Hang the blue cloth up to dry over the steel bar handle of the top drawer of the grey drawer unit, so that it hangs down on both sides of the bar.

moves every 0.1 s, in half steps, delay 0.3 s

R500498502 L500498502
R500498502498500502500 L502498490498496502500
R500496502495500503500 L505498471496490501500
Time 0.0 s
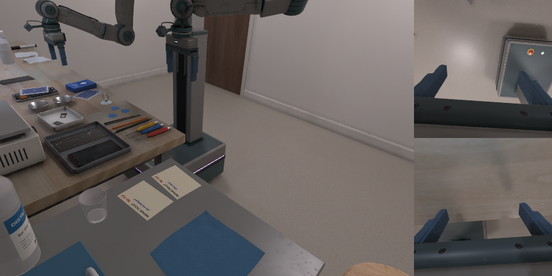C531 R339592556500600500429500570110e397569617 L484575475500600500428500570110e573508491

R498494500493500507500 L511500441489480502500
R498492500490500510500 L516500412485470505500
R496492497487500514500 L518500390480464507500
R496492497483500515500 L521500378480460507500
R494490497481500517500 L521500374479460506500
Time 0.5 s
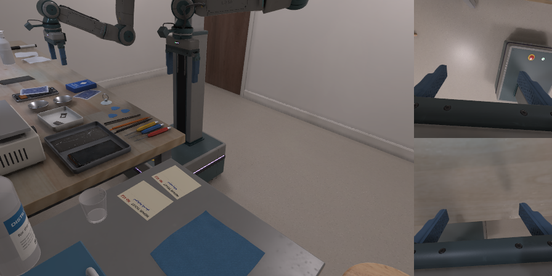C531 R338592556498600498429500570110e398569617 L485575471500600498425501567110e573503488

R496488499480500519500 L524500372479458506500
R496488499480500519500 L524500370478458508500
R496486499480500519500 L524500370478458508500
R496486497480500519500 L524500370478458508500
R494488497480500519500 L526500373477458506500
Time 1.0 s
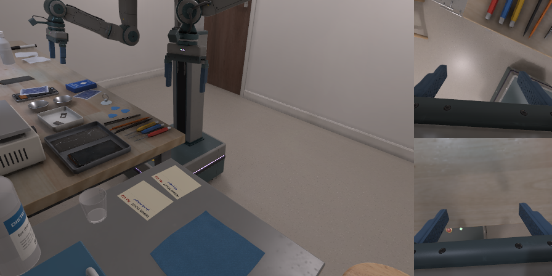C531 R338590555488598488429500570110e402570622 L489576447498599485410505544110e571486478

R494488497482500519500 L526500373477458506500
R494488497482500519500 L526500373477458506500
R496488499483500517500 L525500375479458506500
R498488500483500515500 L525500378479460506500
R498490500486500512500 L521500398481466505500
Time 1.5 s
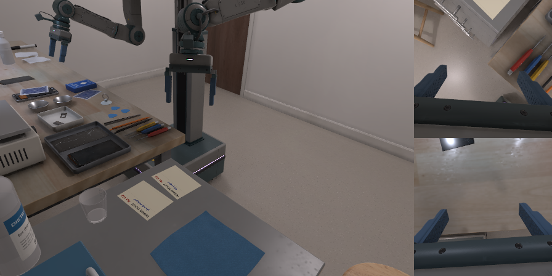C531 R337588554476594475429500570110e408570628 L494576421500595470401505515110e570498481

R498492500490500508500 L514498423485474503500
R498496502495500507500 L509498453489482502500
R498496502497500504500 L504498476
hold
hold
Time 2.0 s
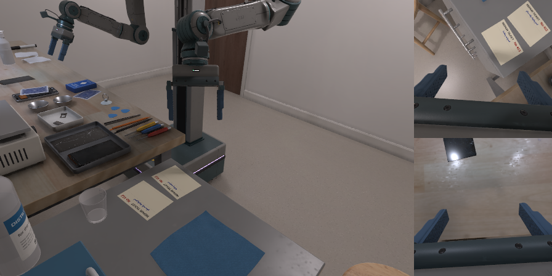C531 R336586553466587465429500570110e413570633 L499577397506591458401501488110e561515482

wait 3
R501498504 L499494504
L499492504
hold
L499494504
hold
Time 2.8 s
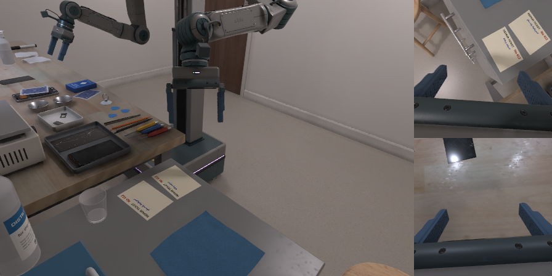C531 R336586553465587465429500570110e414570634 L500577394507590456401500485110e559517482

hold
R500496502
Re496508497 L499494504e503500496
Re495520493 Le507500493
Re490532490 Le510500488
R500496502e486540487 Le513500484
Re483546483 Le513498482
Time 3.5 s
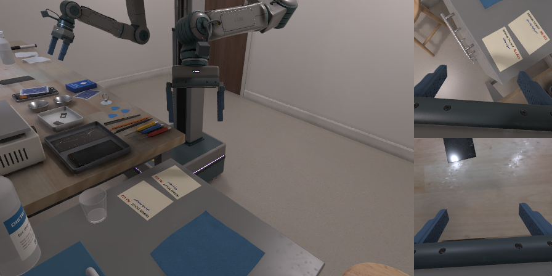C531 R336586554465587465429500570110e414570634 L500577395507590456401500485110e560517482

Re483550481 Le515498483
R500498502e481550482 Le513496482
Re483546483 L502496502e511494484
R500500502e484538485 Le509496485
Re490528488 L502498502
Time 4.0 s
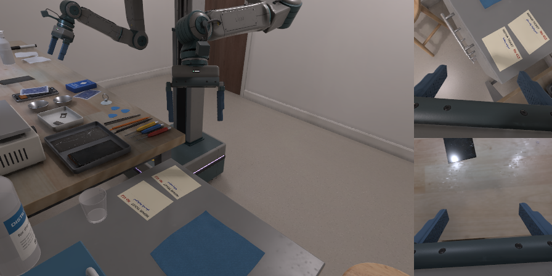C531 R336585554465587464428500570110e411578632 L500576395507590456401500485110e562517479

hold
hold
hold
hold
L502506480498502500460
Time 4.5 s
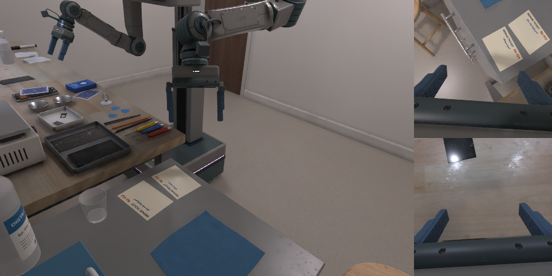C531 R336586554465587464428500570110e409585629 L500576395507590456401500485110e564515477

L506518454494504499460
L511534419490506500460
L516546393486506499500
L517552377482508499500
L518554371480508498460
L516554371480508498480
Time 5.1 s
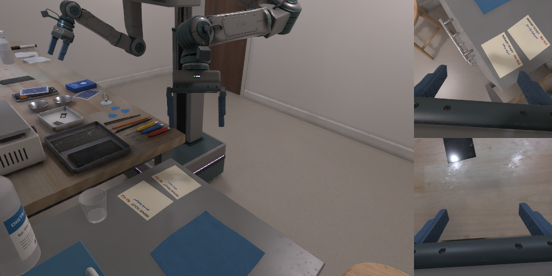C531 R336586554465587464429500570110e409585629 L501579389506589455401500486110e561523477

L518554369480508496500
L518554371480508496500
L517552375480508496500
L513544397484508499500
L508532424486506497500
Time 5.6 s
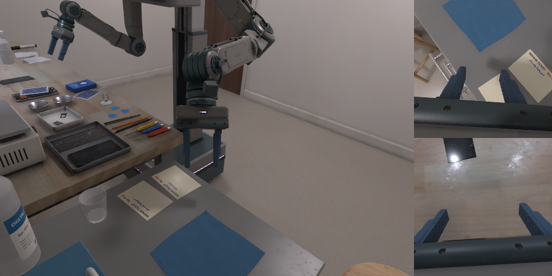C531 R336586554465587465429500570110e409585629 L504590363504583445400499492052e542541474

L506516456
L504504480
hold
hold
hold
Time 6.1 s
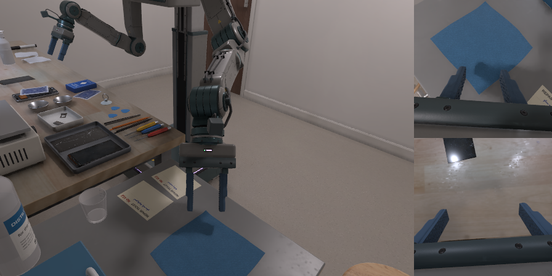C531 R336586553465587465429500570110e409585629 L507599344502578437400500497052e522542466

hold
L501514504
L501530504
L501540506
L499536504
L499524504
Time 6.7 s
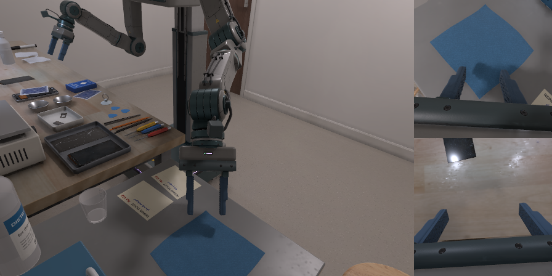C531 R336586554465587465429500570110e409585629 L507600342502577436400500497052e521542465

R499498504
L501504504500500500494
hold
hold
hold
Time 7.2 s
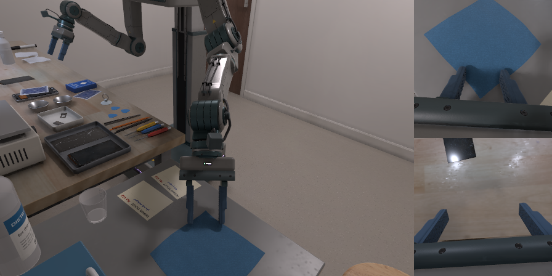C531 R336586554465587464429500570110e409585629 L507606342502576436400500497052e518543465

L501504504502500500494
hold
L501504504502500500494
hold
L502504502502500498494
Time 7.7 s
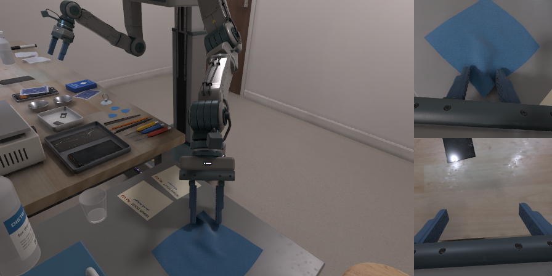C531 R336586554465587464429500570110e408585629 L507606342502576435400500497040e518543465

hold
L502504502502500500494
hold
L501504504500500500494
hold
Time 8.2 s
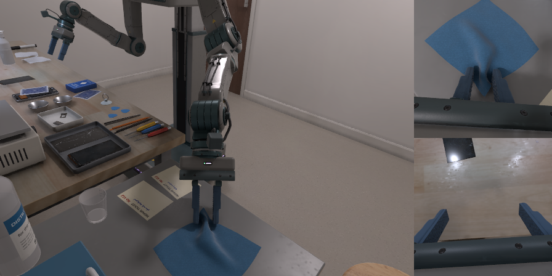C531 R336586554465587464429500570110e408585629 L507606342502576436400500497028e518543465

L501504504500498498494
hold
L502504502502500500497
L502504502502500500500
L502504502502500500497
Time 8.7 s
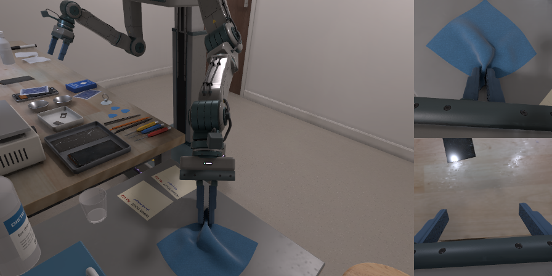C531 R336586554465587464429500570110e408585629 L507606342502576435400500497010e518543465

hold
hold
hold
L505486507507506497500
L508464512511514494500
L513432519518524489500
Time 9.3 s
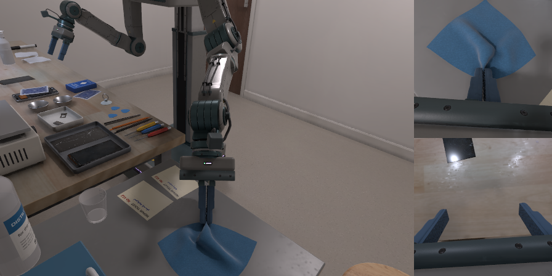C531 R336586554465587464429500570110e408585629 L507606342502576435400500497002e518543465

L514406525523532486500
L520396532525538484500
L525398539527540485500
L534410547527540485500
L543420555528540483500
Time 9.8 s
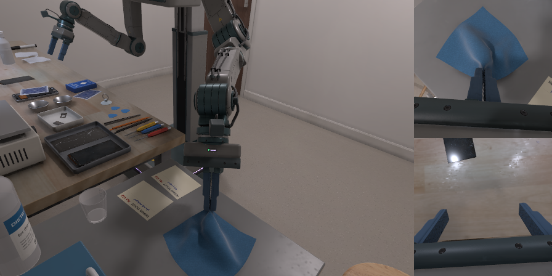C531 R336586554465587465429500570110e408585629 L509597345499582443401505510002e524540465

L553430565528540483500
L562436573530540483500
L569442580530540483500
L572448583529540485500
L570454582529540485500
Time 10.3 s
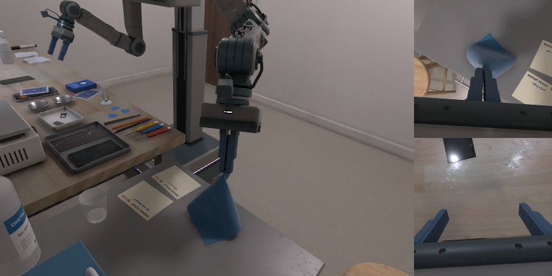C531 R336586554465587465428500570110e408585629 L517581354496592460408512538002e537531465

L565466575527540485500
L552496560519540483500
L535532543509538483500
L512566521499534486500
L494582501492530488500
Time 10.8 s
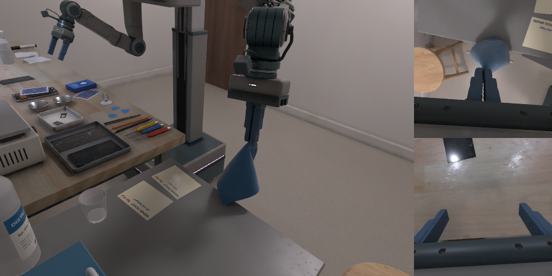C531 R336585554465587464429500570110e408585629 L530572369498598479424512563002e553519468

L477578481490526490500
L463562469487524492500
L456544463487520492500
L454528463489518492500
L466516475493512495500
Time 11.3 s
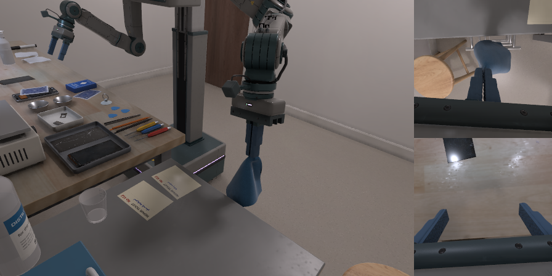C531 R336585554465587465429500570110e408585629 L531585371502598478441519578002e554523471

hold
hold
hold
hold
hold
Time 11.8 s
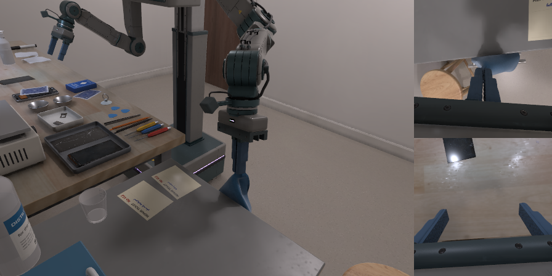C531 R336586554465587465429500570110e408585629 L524591365504596473449525583002e543532468

hold
hold
hold
hold
hold
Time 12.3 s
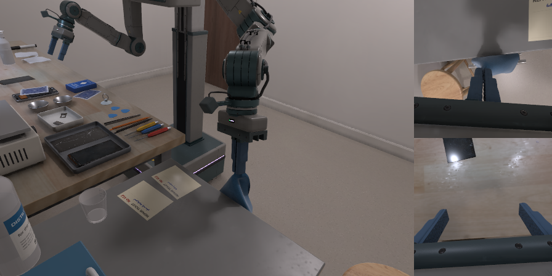C531 R336586554465587465429500570110e408585629 L524591365504596473450525583002e543532468

hold
hold
hold
hold
hold
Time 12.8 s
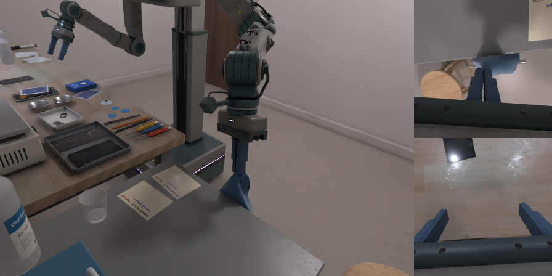C531 R336586554465587465429500570110e408585629 L524591365504596473450525583002e543532468

L499512506498502500500
L496530509
L494548513498500502500
L493554515498500502500
L493558515
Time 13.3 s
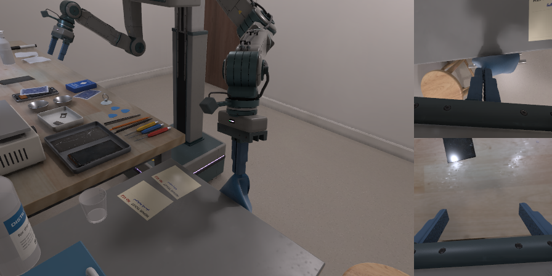C531 R336586554465587465429500570110e408585629 L524592365504596472450526583002e543532468

L495558513
L501556506498504500500
L506556499496506499500
L516552491496508499500
L521552486494508499500
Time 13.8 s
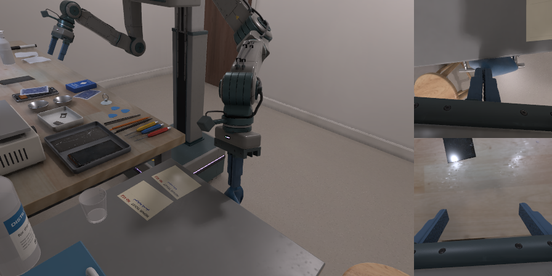C531 R336586554465587465429500570110e408585629 L523604367503596472450526583002e541537471

L526548480494508499500
L526546478492506499500
L526544478492506499500
L526538480492504499500
L519524487
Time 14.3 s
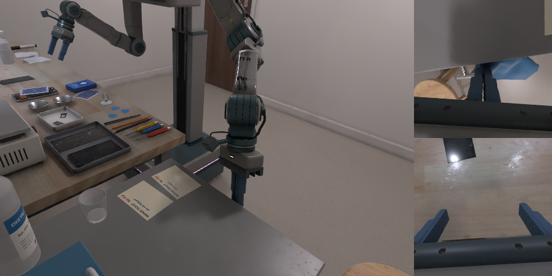C531 R336586554465587465429500570110e408585629 L527615365502595469455529584002e535540470

hold
L504500499498502500500
hold
hold
L500496502500500500500
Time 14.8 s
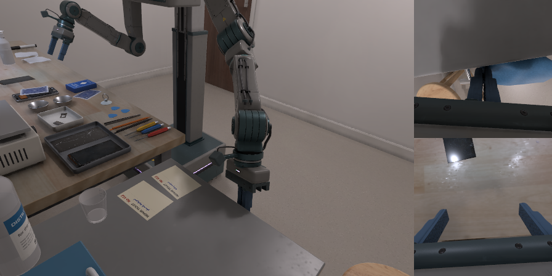C531 R336586554465587465429500570110e408585629 L530622361501594465457532584002e527540466

hold
hold
hold
hold
L507492507495498507500
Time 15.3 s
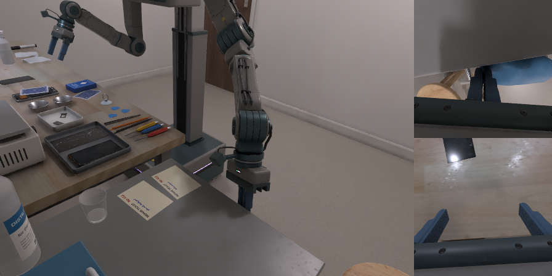C531 R336586554465587465429500570110e408585629 L531622361501594465457532585002e527540466

L514488515490494512500
L525490521484492521500
L527494527483492527500
L529500528482490531500
L527508527482490531500
